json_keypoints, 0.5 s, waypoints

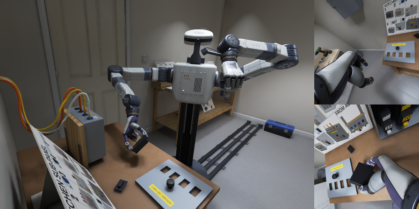R 611 -202 87, 36 80 -48, 46 -60 -66, 70, tips 15 7 124, 23 91 125, 6 91 125, -10 42 56, -22 42 51. L 540 141 339, 0 0 -100, -98 -17 0, 26, tips 15 -19 125, 15 -75 125, 6 -43 74, -10 -40 66, -22 -39 59. Base. Camera 1222 20 497, -92 -22 -32, -25 97 4
{"right": {"points": [568.0, -297.5, 145.2, 590.2, -174.7, 116.6, 631.3, -228.4, 57.8], "thumb": [14.8, 6.6, 124.5], "index": [23.5, 91.1, 125.4], "middle": [6.0, 91.3, 125.3], "ring": [-10.4, 41.9, 56.2], "little": [-22.0, 42.0, 50.9]}, "left": {"points": [539.7, 140.7, 459.2, 517.5, 136.7, 339.2, 562.4, 144.6, 339.3], "thumb": [14.8, -18.6, 124.6], "index": [15.2, -74.8, 125.2], "middle": [6.1, -43.5, 74.1], "ring": [-10.3, -39.6, 65.8], "little": [-21.9, -39.3, 59.1]}, "base": [0.0, 0.0, 0.000]}

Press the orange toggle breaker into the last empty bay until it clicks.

{"right": {"points": [535.7, -293.6, 129.0, 592.7, -182.1, 139.8, 606.0, -207.4, 70.4], "thumb": [15.9, 28.3, 123.0], "index": [22.6, 78.5, 125.5], "middle": [6.0, 81.3, 125.1], "ring": [-10.6, 42.1, 56.1], "little": [-21.6, 42.0, 50.8]}, "left": {"points": [539.5, 140.9, 459.3, 517.3, 136.9, 339.3, 562.4, 144.9, 339.4], "thumb": [15.0, -18.4, 124.6], "index": [15.2, -74.6, 125.2], "middle": [5.8, -43.8, 73.7], "ring": [-10.3, -39.7, 65.9], "little": [-21.6, -39.2, 59.1]}, "base": [0.1, -0.1, 0.000]}
